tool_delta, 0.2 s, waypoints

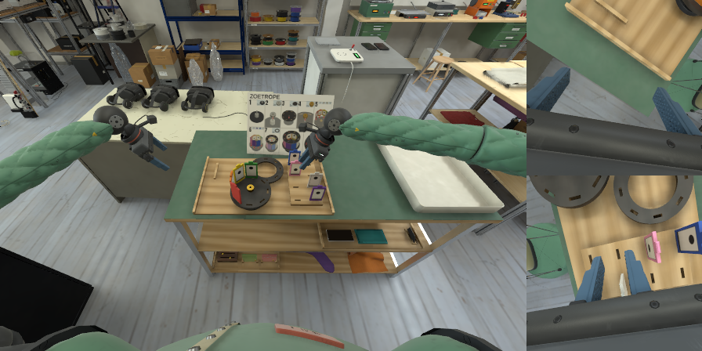R 155 570 571, -42 91 0, 1 0 100, 28. L -385 549 582, 41 90 16, 37 0 -93, 110. Base. Head 0 48. Camera 743, 0 75 66, 100 0 0

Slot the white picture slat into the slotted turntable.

R420496518500499501500 L501501500500500499500 B500500500 E499496
